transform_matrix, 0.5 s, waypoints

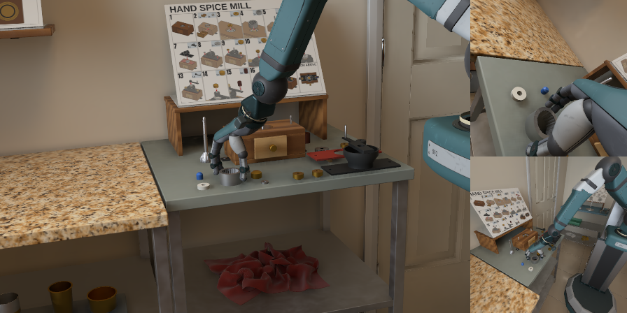R 380 -487 867, 0 0 -100, 53 -85 0, 66, tips 15 7 124, 21 88 126, 4 87 125. Base. Camera 668 751 1273, -23 -93 -28, -97 25 -5
matrix: 0.851 0.525 0.004 0.380 0.525 -0.851 -0.002 -0.487 0.002 0.004 -1.000 0.867; gripper: 0.066; thumb: 0.015 0.007 0.124; index: 0.021 0.088 0.126; middle: 0.004 0.087 0.125
base: 0.000 0.000 0.000

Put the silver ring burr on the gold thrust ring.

matrix: 0.852 0.524 0.002 0.380 0.524 -0.852 -0.003 -0.487 0.000 0.004 -1.000 0.867; gripper: 0.049; thumb: 0.016 0.015 0.124; index: 0.021 0.079 0.126; middle: 0.004 0.077 0.125
